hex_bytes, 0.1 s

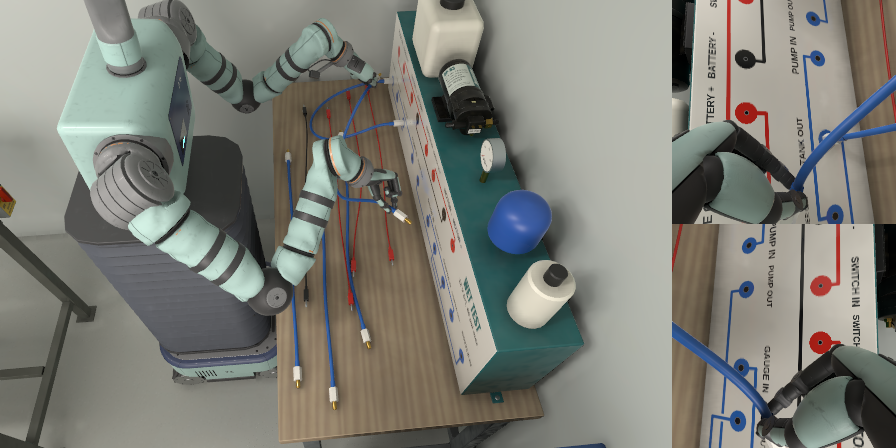R 126 824 619, 37 83 -43, 77 -1 63, 1, tips 14 29 105, 16 47 106, 5 38 53. L 94 826 1040, 33 83 45, -83 2 56, 0, tips 13 -33 104, 13 -50 105, 6 -38 53. Base. Camera 1011, 0 82 57, 100 0 0

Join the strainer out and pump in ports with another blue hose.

7FD7FC803800800800FED8008008008008008008008008008037FD7FB800800800FFF80080080080080080080080080080680E800
